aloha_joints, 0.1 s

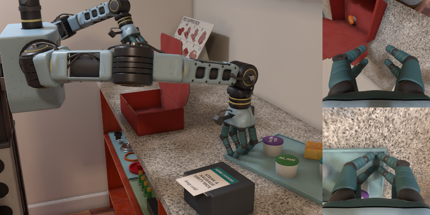R joints 99 47 -114 64 104 -77 -96, 573 -371 903, 0 0 -100, -35 94 0, 4, tips 19 -11 131, 19 10 131, -19 11 131, -19 -11 131. L joints 84 78 -64 122 109 -81 -19, 423 219 1065, 20 -43 -88, -37 80 -47, 40, tips 19 28 131, 19 -28 131, -19 -28 131, -19 28 131. Torso joints 673. Base. Camera 106 -1283 1389, 25 91 -33, 96 -27 -3
[1.464, 1.353, -1.120, 2.128, 1.896, -1.410, -0.334, 0.36, 0.019, 0.028, 0.131, 0.019, -0.028, 0.131, -0.019, -0.028, 0.131, -0.019, 0.028, 0.131, 1.730, 0.814, -1.990, 1.109, 1.808, -1.351, -1.680, 0.04, 0.019, -0.011, 0.131, 0.019, 0.010, 0.131, -0.019, 0.011, 0.131, -0.019, -0.011, 0.131, 0.673, 0.000, 0.000, 0.000]

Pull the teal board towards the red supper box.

[1.465, 1.352, -1.120, 2.127, 1.897, -1.412, -0.333, 0.36, 0.019, 0.029, 0.131, 0.019, -0.028, 0.131, -0.019, -0.028, 0.131, -0.019, 0.029, 0.131, 1.753, 0.874, -1.999, 1.274, 1.777, -1.336, -1.577, 0.06, 0.019, -0.012, 0.131, 0.019, 0.011, 0.131, -0.019, 0.011, 0.131, -0.019, -0.011, 0.131, 0.673, 0.000, 0.000, 0.000]
